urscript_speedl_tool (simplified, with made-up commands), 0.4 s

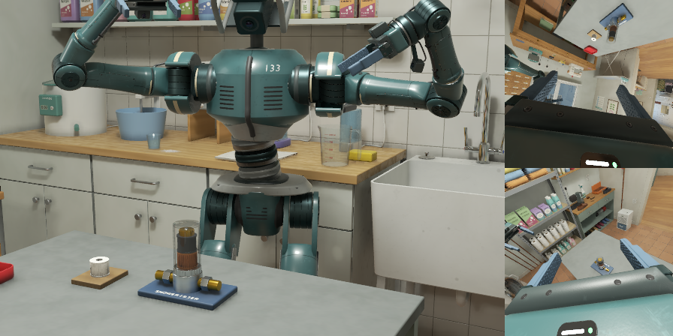R -230 -57 1532, 36 36 -86, -92 1 -38, 110. L 209 66 1414, -84 54 -4, 5 0 -100, 110. Base. Camera 528, 0 20 98, 100 0 0

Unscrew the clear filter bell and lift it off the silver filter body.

right: speedl(in_tool([0.000, 0.000, 0.000, 0.00, 0.00, 0.00]), a=5)
right: rq_move(0)
left: speedl(in_tool([0.000, 0.000, 0.000, 0.00, 0.00, 0.00]), a=5)
left: rq_move(0)
set_base([0.101, 0.115, -0.230])
